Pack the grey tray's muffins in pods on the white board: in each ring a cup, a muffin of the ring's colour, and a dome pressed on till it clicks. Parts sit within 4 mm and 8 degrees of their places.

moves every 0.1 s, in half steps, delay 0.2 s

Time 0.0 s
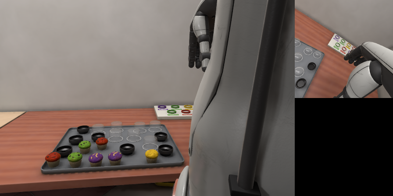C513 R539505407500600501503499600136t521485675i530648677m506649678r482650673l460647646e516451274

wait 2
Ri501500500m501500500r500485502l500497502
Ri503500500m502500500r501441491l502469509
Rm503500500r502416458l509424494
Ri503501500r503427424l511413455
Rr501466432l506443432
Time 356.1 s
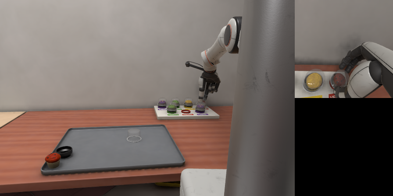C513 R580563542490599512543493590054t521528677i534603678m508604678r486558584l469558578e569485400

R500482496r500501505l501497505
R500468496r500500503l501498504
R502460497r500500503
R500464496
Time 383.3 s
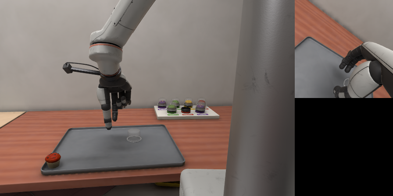C513 R458557418500600505496495600054t521529676i534604678m509604678r486557594l470555584e534432337

R427502423499500502500
R426504425
R427506423
R431510428
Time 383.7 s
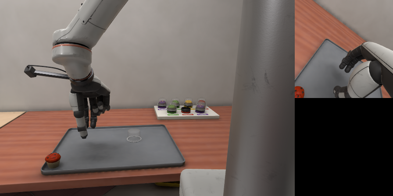C513 R444558403500600505496495600054t521529676i534604678m509604678r486557594l470555584e526434333

R435514433
R449520446
R468522467
R488518486
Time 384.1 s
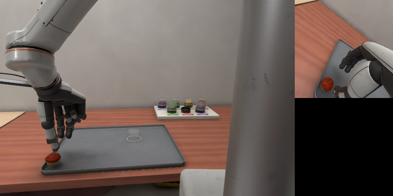C513 R430561389500600505496495600054t521529676i534604678m509604678r486557594l470555584e517438329

hold
hold
hold
hold
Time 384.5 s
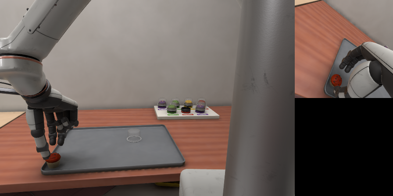C513 R428564387500600504496496600054t521529676i534604678m509604678r486557594l470555584e515439329

hold
R503500502
hold
R502498501
hold
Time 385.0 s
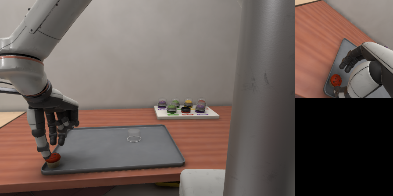C513 R428564387500600504496496600054t521529676i534604678m509604678r486557594l470555584e515439329

hold
R503508499t500503500i500496500m500497500
R501520498t500502500i500498500m500499500
R501530498t500506499i499496499m500497499r500500496l501501497
R503532499t500499500i500499500m500499500r499500500l501500500
R503526499t500503500i500497500m500498500r500500499l500500499
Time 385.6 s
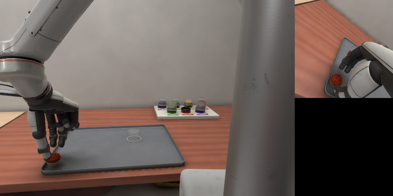C513 R428567387500600504496496600050t522531676i534602678m509602678r486557594l470555584e513441330

R502518501t500500501i500499500r500500502l500500502
R502508501t500502500
Rm500499500
hold
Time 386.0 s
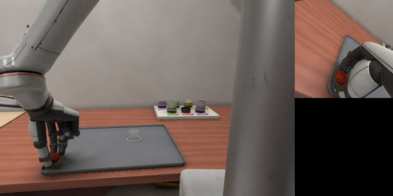C513 R428572387500600504496496600045t522533677i534599678m509601678r486557593l470555584e511443331

hold
Rt500504500i500496500m500495500
hold
Ri500496500m500495500
Rt500499500i500501500m500495500
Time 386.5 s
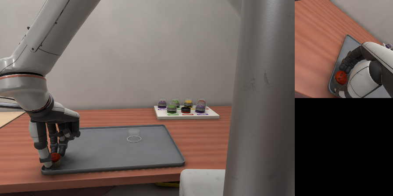C513 R428573387500600504496496600040t522536676i533597678m509597678r486557594l470556585e511443331

Ri500501500m500495500
Rt500502500i500499500m500499500
Rt500505499m500501499r500501496l500500497
Ri500497500r500500496l501500496
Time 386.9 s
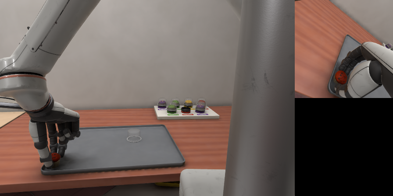C513 R428573387500600504496496600038t522535677i533597678m509592678r486557594l470556585e511443331

R501490498m500499499r500500496
R501476498r500500496l501501497
R508456507
R519436519r500501497l500501498
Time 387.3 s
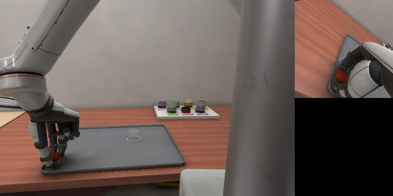C513 R428571387500600504496496600036t522538676i534596678m509594677r486557590l470556581e512442330

R537434536
R558450556
R573470569t500503500i500498499r499501499l500500499
R575482573i500497499m500498500r499501498
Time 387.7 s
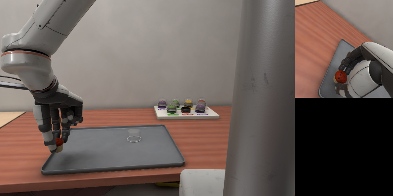C513 R435558395500600504496496600035t522538676i534595678m509594677r486558587l470557578e522436331

R574490575t500504500l500501498
R574494575r500501498
R577494574t501504499
R577494574t501504499i499497500m500498500
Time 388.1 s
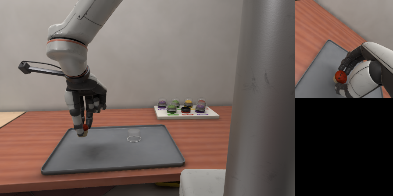C513 R449556409499600503495497600034t521538676i534595678m509593678r486559585l469558577e531432334

R577494574
R577494574
R575494573
R575494573
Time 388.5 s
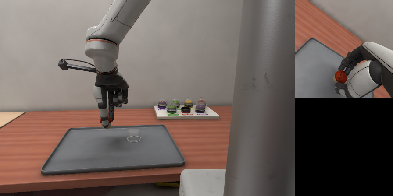C513 R466555426499600503495497600033t522539676i533594678m509592678r486559584l469558576e538431338

R575494573
R574494575
R574494575
R575492573
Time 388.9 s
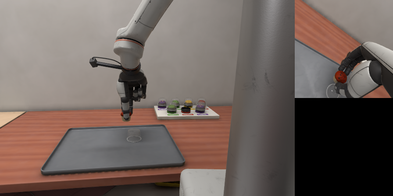C513 R483554443500600503495497600032t522539676i533594678m509592678r486559584l469558576e543431343

R575492573
R575492573500500500500
R577494574
R576492576
